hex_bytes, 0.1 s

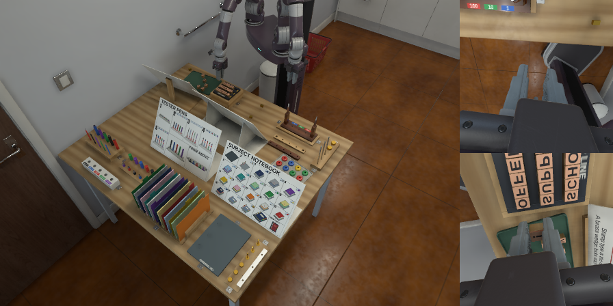R -102 1295 1695, -7 100 -8, -57 -10 -82, 19. L 307 1151 1465, 1 100 0, -70 1 72, 23. Base. Camera 1420, -2 77 64, 100 3 0

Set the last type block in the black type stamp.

93D7E57F67C8801832DC3800800800800800800C0E800800800
